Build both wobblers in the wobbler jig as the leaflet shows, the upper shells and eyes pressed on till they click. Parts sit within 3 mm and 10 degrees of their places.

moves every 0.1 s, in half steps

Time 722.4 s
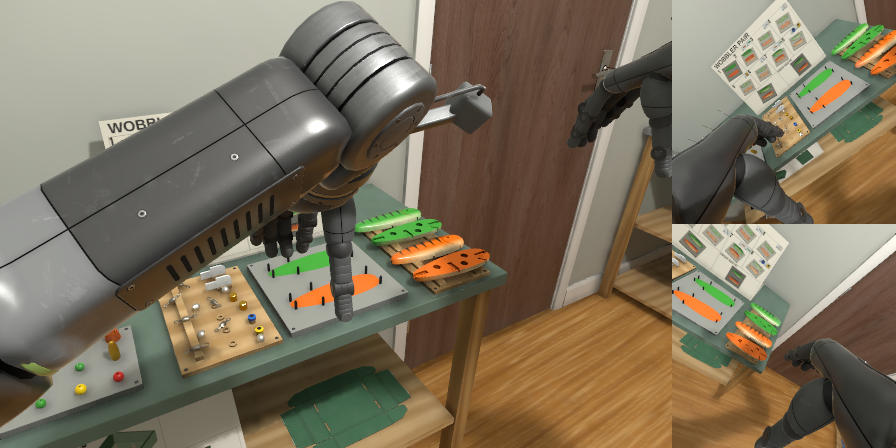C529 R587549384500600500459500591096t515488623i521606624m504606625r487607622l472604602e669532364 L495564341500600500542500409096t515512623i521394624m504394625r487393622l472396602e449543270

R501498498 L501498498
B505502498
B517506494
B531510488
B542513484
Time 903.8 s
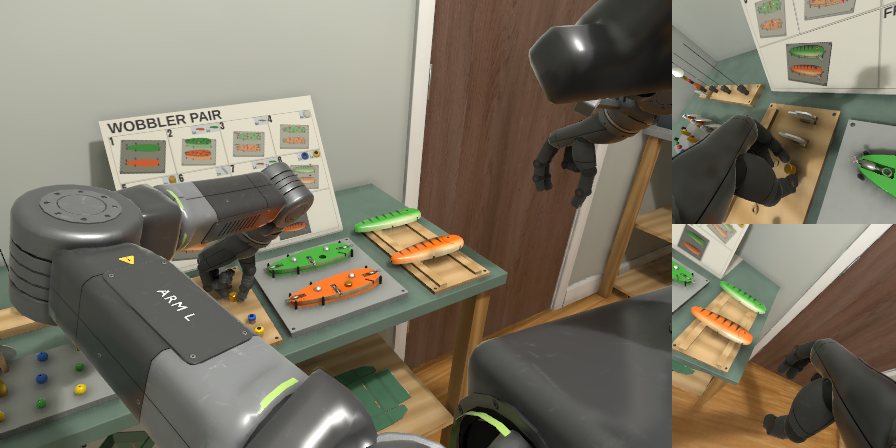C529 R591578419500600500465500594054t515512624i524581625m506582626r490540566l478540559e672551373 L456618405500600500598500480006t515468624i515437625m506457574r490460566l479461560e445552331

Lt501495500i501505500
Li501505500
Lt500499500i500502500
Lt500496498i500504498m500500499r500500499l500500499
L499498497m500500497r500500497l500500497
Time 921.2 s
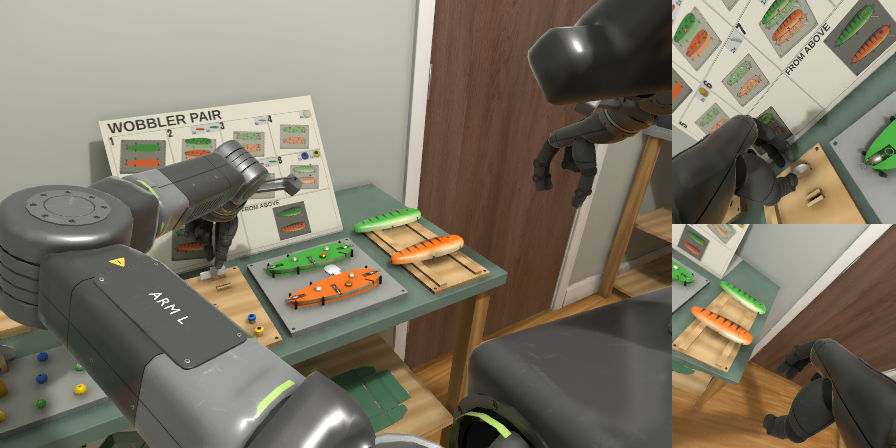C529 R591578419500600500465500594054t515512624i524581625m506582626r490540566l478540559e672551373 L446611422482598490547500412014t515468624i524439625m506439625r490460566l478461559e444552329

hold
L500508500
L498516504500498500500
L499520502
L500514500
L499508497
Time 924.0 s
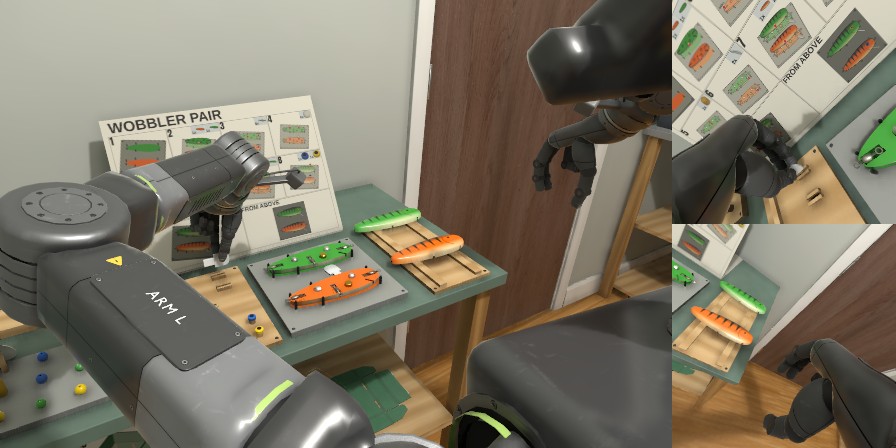C529 R590578419500600500465500594054t515512624i524581625m506582626r490540566l478540559e672551373 L450607422483598490540498409000t515461625i524447626m507447626r490459559l479460554e444550329

L593472484493532492500
L607488484491534491500
L610496483491536491500e516494518
L610500481491536491500e518494519
L610498483491534491500e523496526
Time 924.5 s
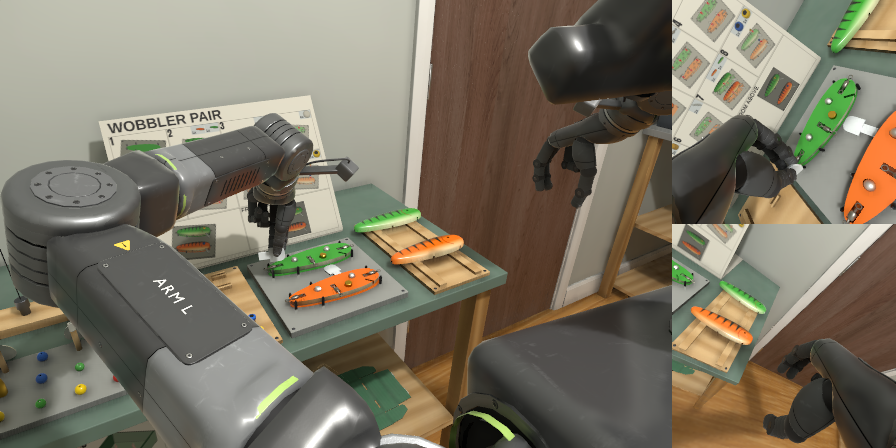C529 R591578419500600499465500594054t515512624i524581625m506582626r490540566l478540559e672551373 L477603418487598487510488401000t515461625i524447626m507447626r490459559l478460554e447547331

L610498483489534490500e526500530
L610500483488536492500e530502534
L612500482489536495500e536500537
L610500483489534495500e541500539
L605504483489532495500
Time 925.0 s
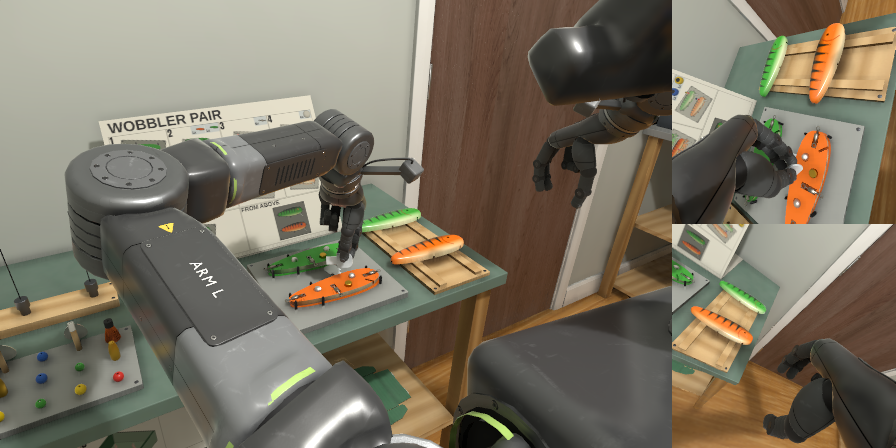C529 R591578419500600500465500594054t515512624i524581625m506582626r490540566l478540559e672551373 L506604414487597481478478405000t515461625i524447626m507447626r490459559l478460554e455546340

L591514485491530496500
L559526488492522498500
L528530493495514497500
L506520496
hold
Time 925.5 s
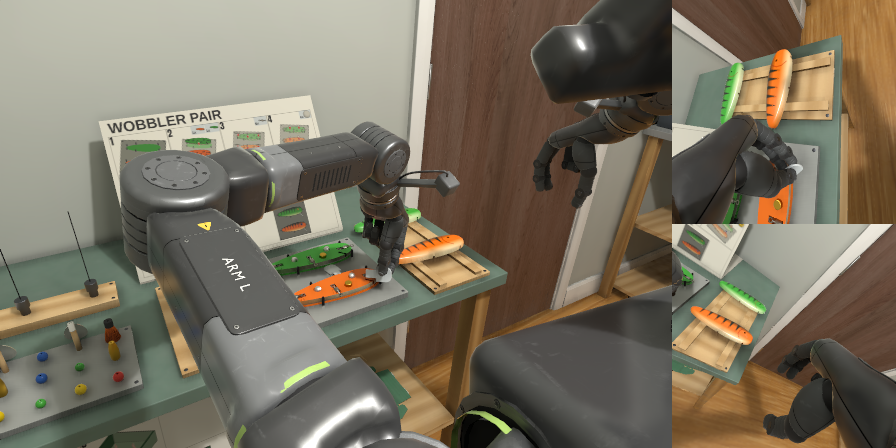C529 R591578419500600499465501594054t515512624i524581625m506582626r490540566l478540559e672551373 L520610412485596477461473412000t515461625i524447626m507447626r490459559l478460554e461550346

hold
hold
hold
hold
L498504499506502501500
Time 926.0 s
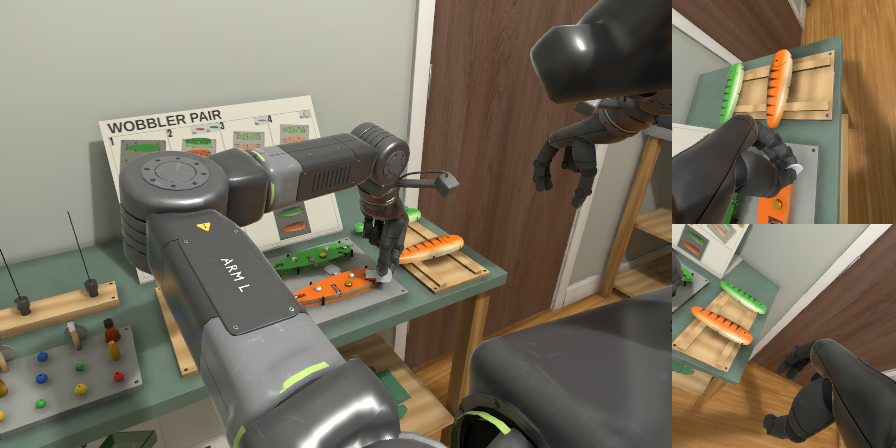C529 R591578419500600500465500594054t515512624i524581625m506582626r490540566l478540559e672551373 L520610412485596478461474412000t515461625i524447626m507447626r490459559l478460554e461550346

L498508499512502503500
L499506497
L499502497
L500500500
L500502500
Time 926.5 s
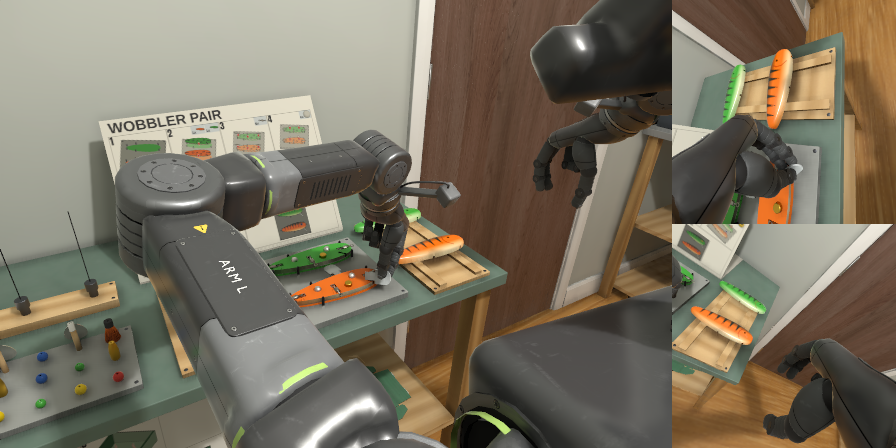C529 R591578419500600500465500594054t515512624i524581625m506582626r490540566l478540559e672551373 L520611412484597482461477411000t515461625i524447626m507447626r490459559l478460554e460551346

L502500501
L502500501
L501498503
L499498502503500499500
L500498500505500498500
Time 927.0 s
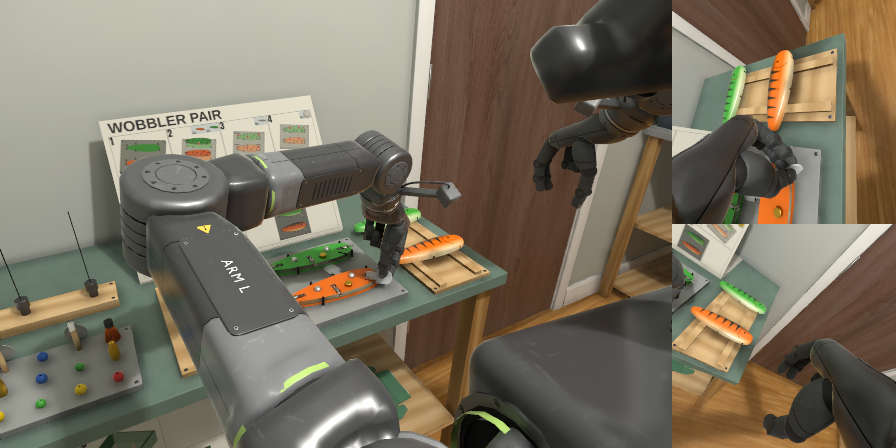C529 R591578419500600500465500594054t515512624i524581625m506582626r490540566l478540559e672551373 L521612413484597483461478410000t515461625i524447626m507447626r490459559l478460554e461551346

L499500497508500497500
L496500494516498494500
L496500489524496491500e468498474
L496502485530496496500
L499504484531496504500
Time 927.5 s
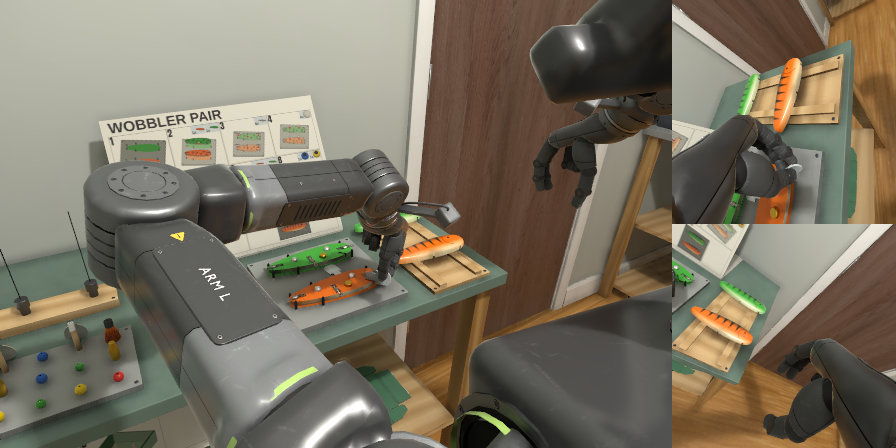C529 R591578419500600500465500594054t515512624i524581625m506582626r490540566l478540559e672551373 L520612412487599502463497407000t515461625i524447626m507447626r490459559l478460554e455551342

L501506487525498507500
L502506492516500508500
L500506496509502509500
L498504495
Li500503499m499503499r500499499
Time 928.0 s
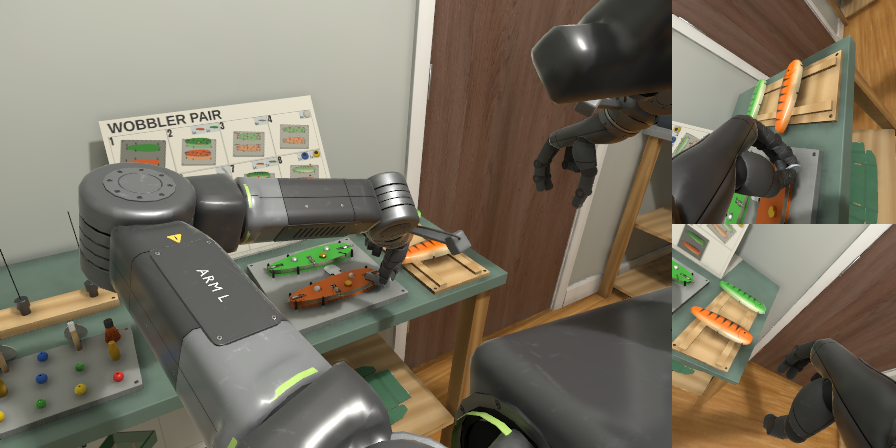C529 R591578419500600500465500594054t515512624i524581625m506582626r490540566l478540559e672551373 L521614411482597513462505408000t515461625i524447626m507448625r490459559l478460554e454551341

hold
hold
hold
hold
hold
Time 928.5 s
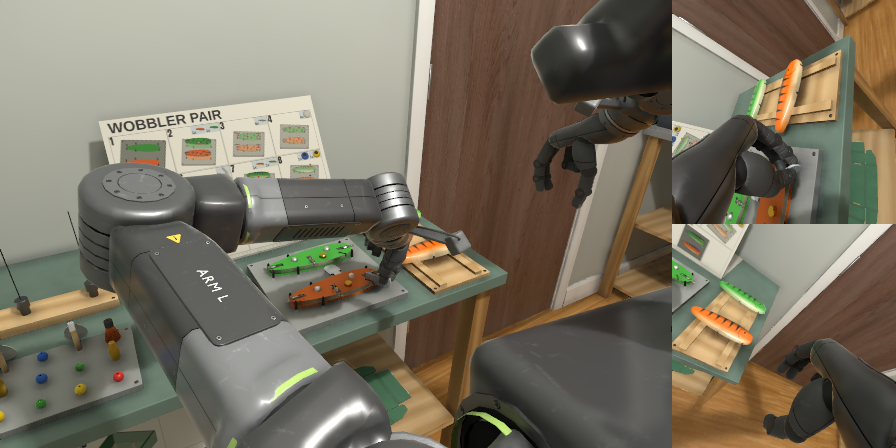C529 R591578419500600500465500594054t515512624i524581625m506582626r490540566l478540559e672551373 L521614411482597513462505408000t515461625i525447626m506447625r490458559l478460554e454551341

hold
hold
hold
hold
hold
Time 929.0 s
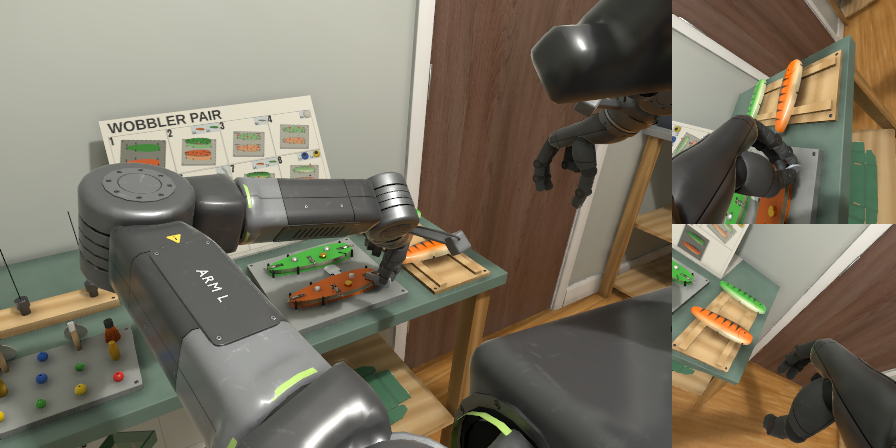C529 R591578419500600500465500594054t515512624i524581625m506582626r490540566l478540559e672551373 L521614411482597513462505408000t515461625i525447626m506447625r490458559l478460554e454551341

L496494498496500500500
L496488500492502498500t500492497i499503499m500502499
L495486502484504492500
L497486503476504489500
L497488503473504487500e508496506
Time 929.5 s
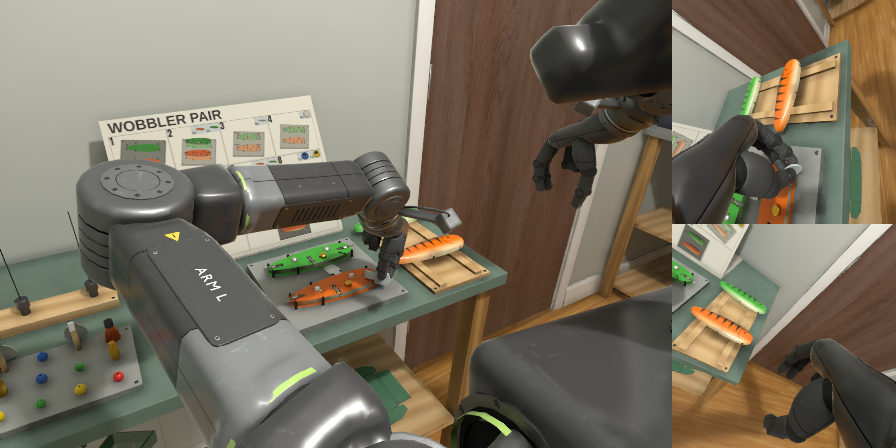C529 R591578419500600500465500594054t515512624i524581625m506582626r490540566l478540559e672551373 L520611412487599500460495408000t515460624i524446626m506446626r490458559l478460554e454550341

L497490501471504487500
L497490503472504489500
L497490501476504491500
L498492499485504493500
hold
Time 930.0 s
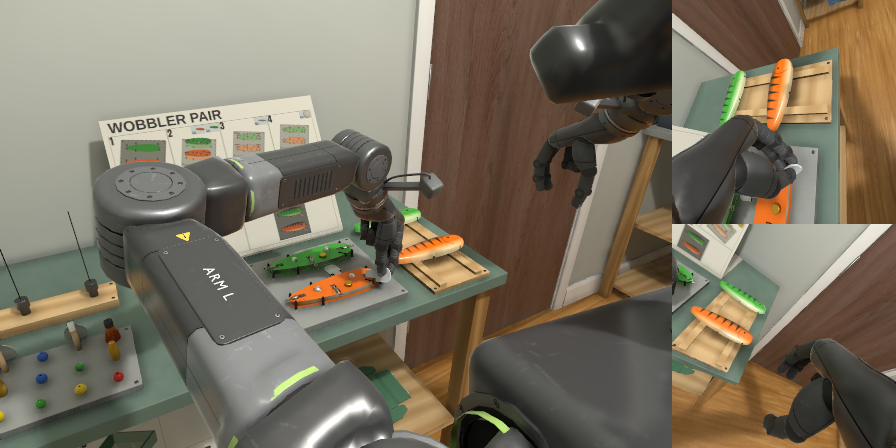C529 R591578419500600500465500594054t515512624i524581625m506582626r490540566l478540559e672551373 L520610412495598481456481412000t515460624i524446626m506446626r490458559l478460554e457552343

hold
Lt501493498i499504499m500505498
hold
L498502499501496503500
L498506499503488503500
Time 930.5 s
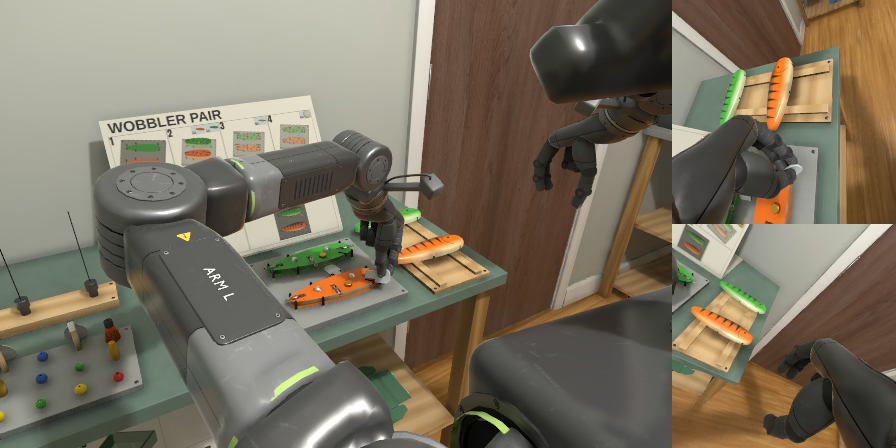C529 R591578419500600500465500594054t515512624i524581625m506582626r490540566l478540559e672551373 L520610412494598481458480411000t515461624i524447626m506447626r490458559l478460554e457552343

L500506500503488503500
L500504500503494503500
L500502500
L500500500
L499500502
